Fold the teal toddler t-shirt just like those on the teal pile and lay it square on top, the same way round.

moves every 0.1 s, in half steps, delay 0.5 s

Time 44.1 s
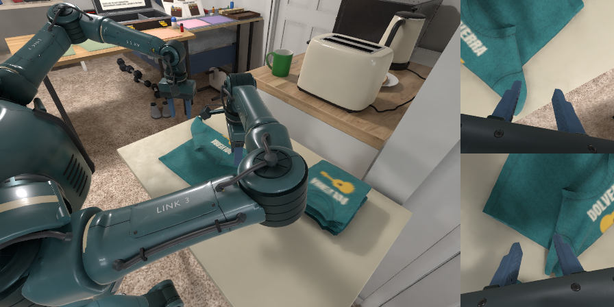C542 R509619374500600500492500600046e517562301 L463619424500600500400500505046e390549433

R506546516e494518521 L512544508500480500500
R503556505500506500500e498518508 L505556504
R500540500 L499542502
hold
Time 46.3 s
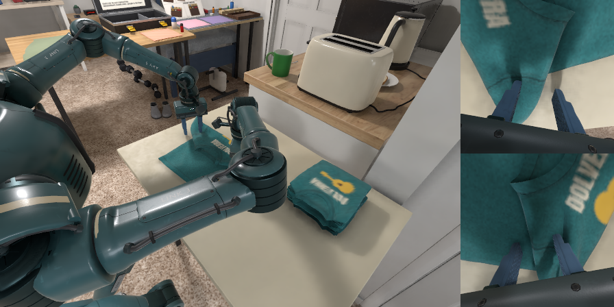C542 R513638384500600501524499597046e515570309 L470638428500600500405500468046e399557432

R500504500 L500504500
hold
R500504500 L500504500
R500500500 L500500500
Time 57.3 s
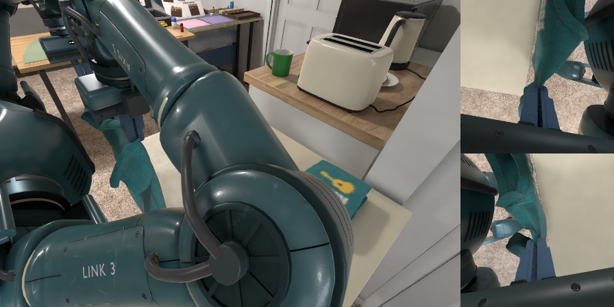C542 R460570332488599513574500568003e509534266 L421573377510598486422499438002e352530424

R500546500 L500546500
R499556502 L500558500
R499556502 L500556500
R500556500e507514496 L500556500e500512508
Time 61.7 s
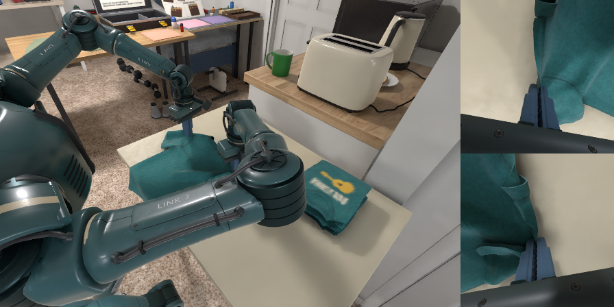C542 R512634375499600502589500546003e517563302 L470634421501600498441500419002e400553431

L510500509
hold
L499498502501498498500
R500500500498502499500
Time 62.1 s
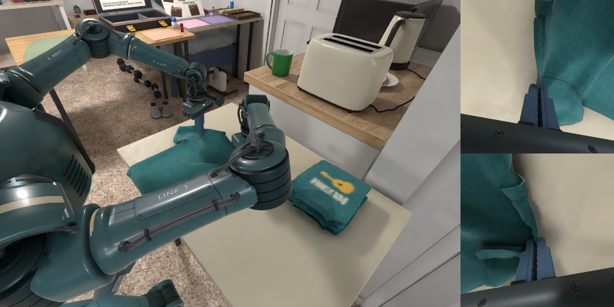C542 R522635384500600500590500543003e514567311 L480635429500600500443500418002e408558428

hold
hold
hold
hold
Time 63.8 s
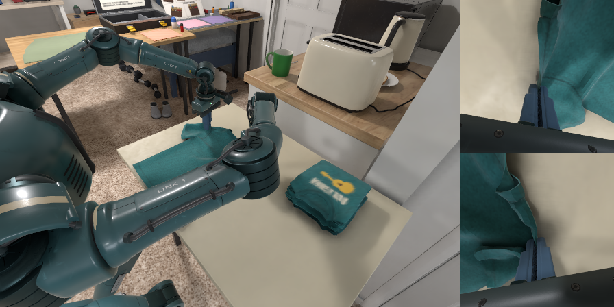C542 R527637388500600500591500541003e511570316 L485637433499600500446500416002e413562426

hold
hold
R502500499500500500532 L500500500500500500533
hold
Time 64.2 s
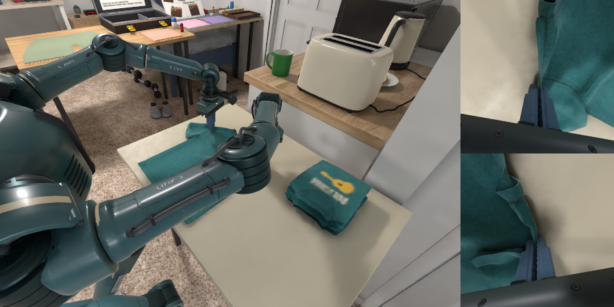C542 R530638391500600500592500539003e509571320 L487638435500600500448500415002e415564425

R500500500
hold
hold
hold
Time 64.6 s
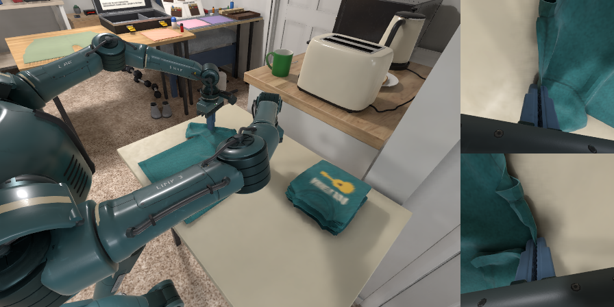C542 R530638391500600500592500539004e509571320 L487638435500600500448500415008e415564425

hold
hold
hold
hold
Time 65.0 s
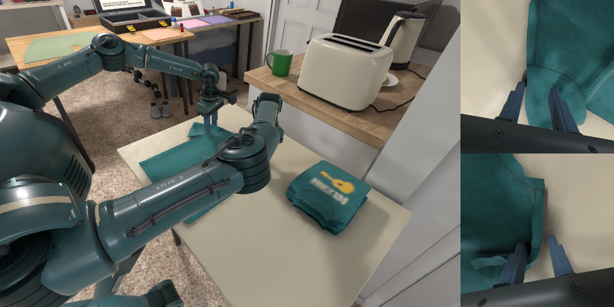C542 R530638391500600500592500539035e510571319 L487638436500600500448500415035e415564425

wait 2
R500470500 L501470502
R500440500 L501438502
R501426498 L501422502e496458493
R499432498500498500515 L498428499500502500515
R489446487500484500500 L488446490499516502500
R480462474499470502500 L477462479499532502500
R478470467499462502500e515468461 L472470475500538500500
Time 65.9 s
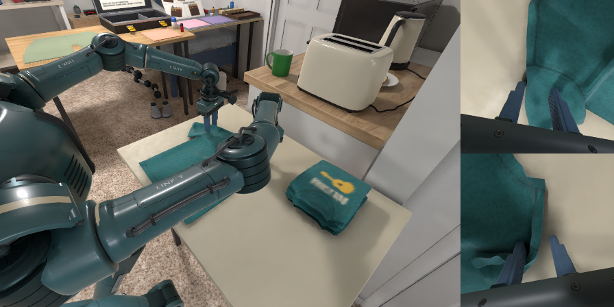C542 R531634391500600500592500539035e510568319 L488634436500600500448500415035e414561425

R476472466500460500500e515472461 L473470476500538500500
R474472466498460499500 L472472475500540500500
R476472468499462502500 L472472475500540500500
R476470468499462502500 L472472475500538500500
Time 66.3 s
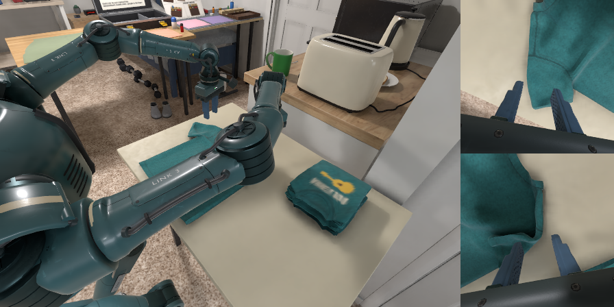C542 R529621389501600500589499546050e511562315 L486621434499600500441500419050e411554425

R476470468500462500500 L472470475500538500500
R476472466498462499500 L472472475499540502500
R476472466498462499500 L472472475499540502500
R476472468499460502500 L472472475500538500500e472482503
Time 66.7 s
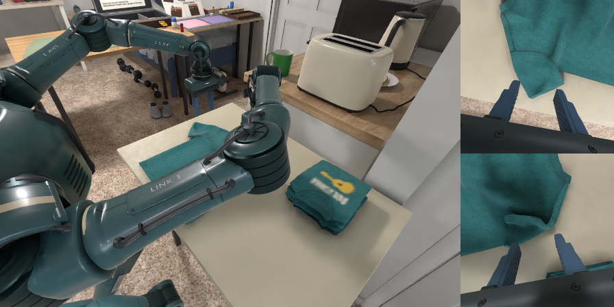C542 R524615382500600500572500569050e514557306 L480615429500600501420500440050e404549427

R476470468499460502500 L472470475498538499500e472482503
R476472466498462501500 L472470475498538499500
R476472468500462500500 L472472475500538500500
R474472466500462500500 L472472475499538502500
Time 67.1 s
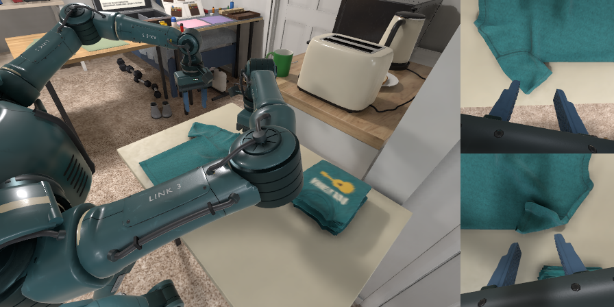C542 R518609375501600500550500587050e516554299 L474609424500600501406500465050e398546429

R474470466499462502500 L472472475499540502500
R476470468498462501500 L472472475500540500500
R476472468498460499500 L472470475500538500500
R476472466500460500500e499488475 L472470475500538500500
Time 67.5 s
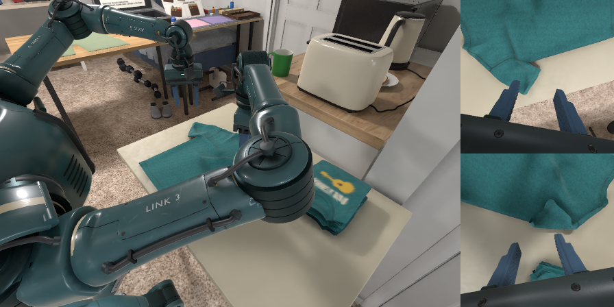C542 R513603368500600500523500597050e516551292 L467602419501600500400501493050e391542430

R476472466499462502500e497486472 L472472475499538502500
R476470466499462502500 L472472475499538502500
R476470468500462500500 L472472475500538500500e480488498
R476472468500462500500 L472472475500540500500
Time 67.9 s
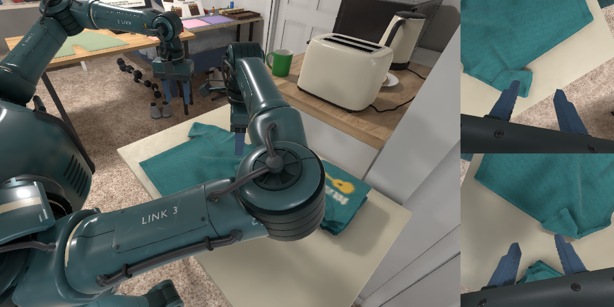C542 R508596361500600500494500600050e517550286 L461596414501600501402501522050e386541431

R474472468498462499500 L472472475500540500500
R476472466498462499500 L472472475499538502500
R478472469500464500500 L473474478499536502500
R484484481499476502500 L483484485500522500500
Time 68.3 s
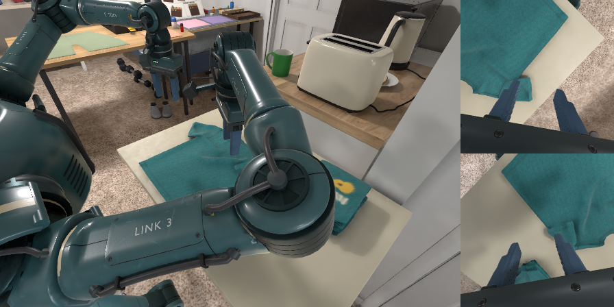C542 R503590353500600500465500594050e516548280 L455590409500600500413500548050e382539431

R496496493 L493494494500508500500
R500500500
hold
R499502502500504500488 L503502497500498500488
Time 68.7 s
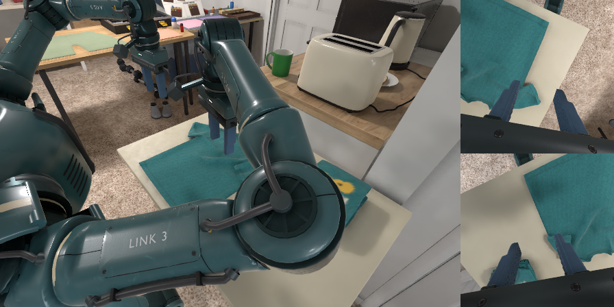C542 R497584347501600500440500580050e516547275 L449584404500600501430500571050e378538431

R504512509500516500500 L509508482
R508522517500530500500 L517516463
R511528522500536500500 L520522452e532490488
R511528522500538500500 L520522452e533488486
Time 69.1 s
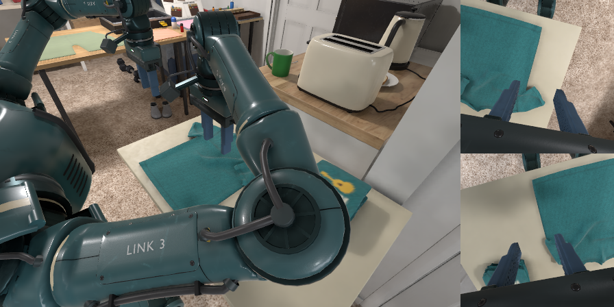C542 R496583345500600500435500576050e516547275 L447583402500600501435500576050e378538431

R511528522500538500500 L519520453e535492485
R511528522500538500500 L522520452e537494485
R511528522500538500500 L522522452e537494485
R509528521500538500500 L520522452e538494484
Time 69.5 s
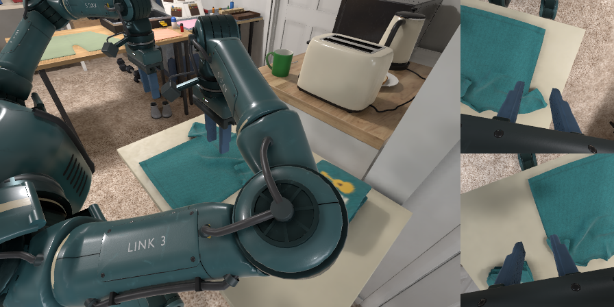C542 R497586347500600500447500585038e516547277 L450585397500600501435500576038e383537429

R509528521502536499500 L520522452e538496484
R511528522502538499500 L520520452e540498482
R511528520500538500500 L522518452498500499500e539498480
R509528521500536500500e498500516 L521520454e539498478
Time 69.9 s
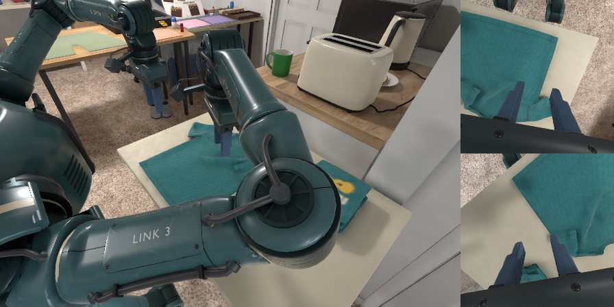C542 R499592352500600499472501596038e517548280 L454589387500600501435500576038e390535426

R509528521500536500500 L519522453
R511526522500538500500 L520520452
R511528522500538500500 L522520452
R509528521502538499500 L522522452
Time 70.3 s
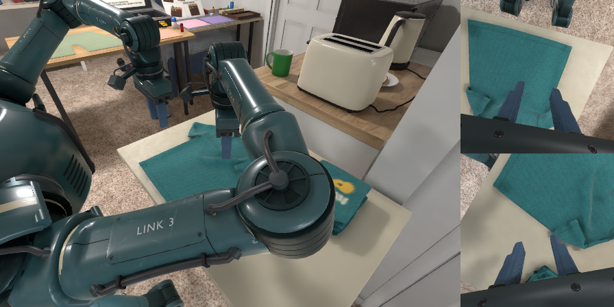C542 R501598356500600500500500600038e517550284 L458594376500600501435500576038e399534422

R509528519502536499500 L519522453
R511528520500536500500 L520520452
R511528522500538500500 L520520452e537500465
R509528521500538500500 L519522453e537502465
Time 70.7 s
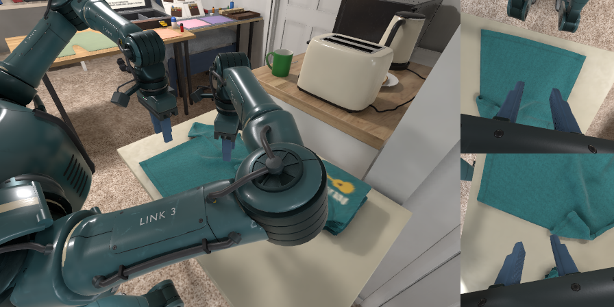C542 R504604361499600499528501596038e517550288 L462598366500600500435500576038e408534416

R509530519500532500500 L520530458e536508468
R512536516500528500500 L520540464e537516471
R512538516502526499500 L522544467e535518472
R510538515502524499500 L520544466
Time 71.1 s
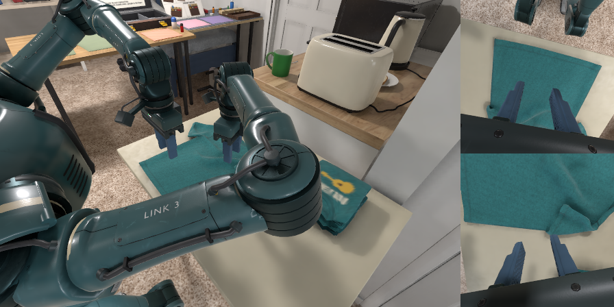C542 R506610365500600500553501585038e517552292 L466603356500600500435500576038e416535410

R510536515500524500500 L518544466
R511536513500526500500 L520544466500500500500
R510536515500526500500 L520544466
R511538513500526500500e497510518 L520544464
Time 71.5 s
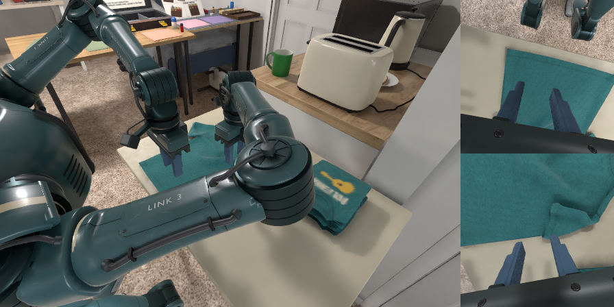C542 R508617369499600500572501570038e517555296 L470610347500600500434500576038e424538403

R510538515500524500500 L520544466
R510534515501524498500 L517542467
R508522508 L512526480
L504508493
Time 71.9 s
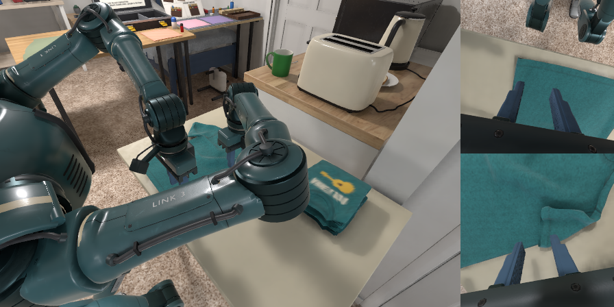C542 R510625373500600500584500555038e517558299 L474620340500600500435500576038e431543396

R500500500502500501500
hold
L500502500
R500506500 L502512501
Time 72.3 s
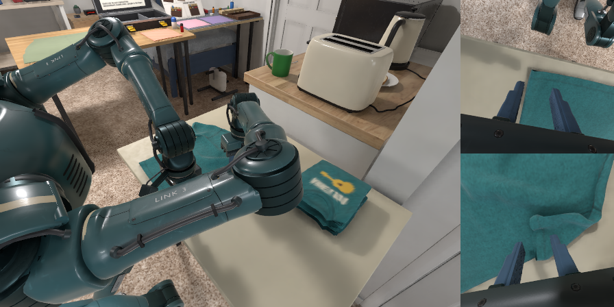C542 R512632376500600500592500539038e516561303 L478629332500600500435500576038e436548390

R500512500 L501524502
R500516500 L503528503
R500516500 L503530503
R498516499 L504530501
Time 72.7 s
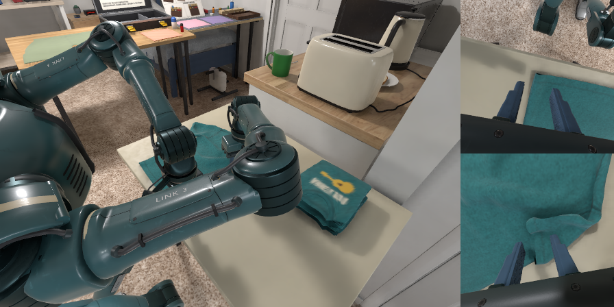C542 R513633376500600500592500539038e516561302 L478629332500600500435500576038e436548390

R498516499 L502528501
L500516500
L499506502
R500500500
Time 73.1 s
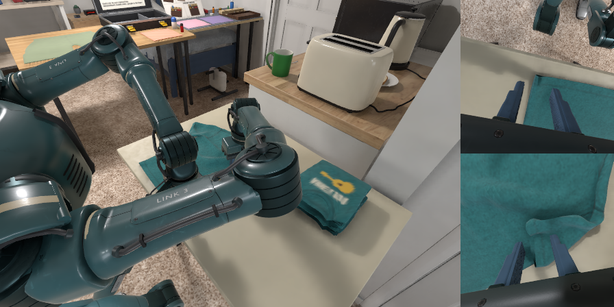C542 R513635376500600501592500539038e517562303 L479634333500600500435500576038e438551390

hold
hold
L500500500
R500502500 L500502500
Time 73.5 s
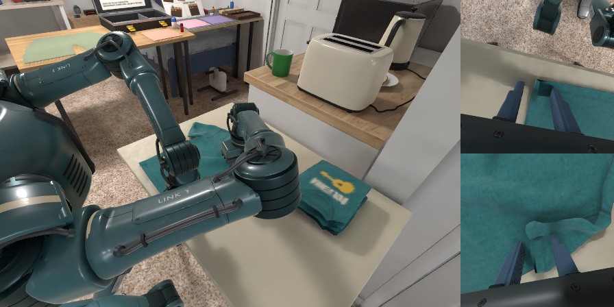C542 R512638376500600500592500539038e517563303 L479638333500600500435500576038e438553389

hold
R500504500 L501504498
hold
R500504500 L500504500
hold
R500504500 L500502500
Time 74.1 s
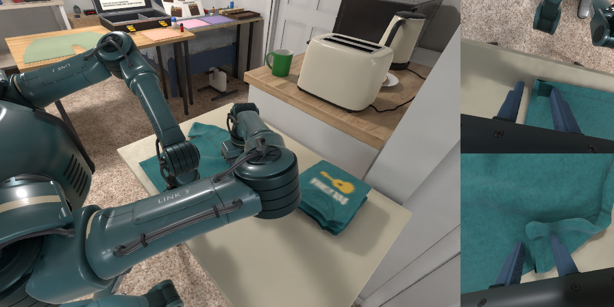C542 R512638376500600501592500539038e517564303 L479639333500600500435500576038e438553390

L500502500
R500504500 L500504500e499496496
R500500500 L500500500
hold
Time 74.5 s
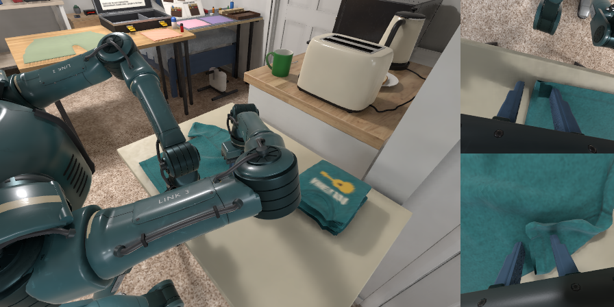C542 R512638376500600501592500539038e517564303 L479639333500600500435500576038e439554389

hold
hold
hold
hold
